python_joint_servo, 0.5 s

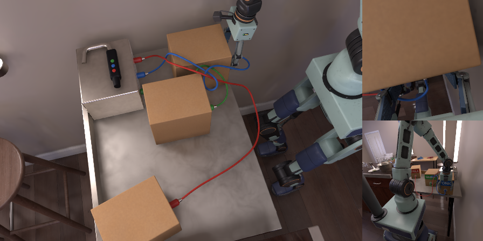R joints 13 17 -32 131 33 31 -70, 341 -236 941, 19 0 -98, -3 -100 -1, 90. Torso joints 370. Base. Camera 638 402 1853, -7 -42 -90, -97 25 -4
arm.servo_j([0.235, 0.299, -0.555, 2.278, 0.577, 0.544, -1.215])
arm.gripper.move(0.090)
torso.move(0.370)
base.move(0.000, 0.000, 0.000)

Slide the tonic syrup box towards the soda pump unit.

arm.servo_j([0.206, 0.382, -0.536, 2.155, 0.652, 0.568, -1.205])
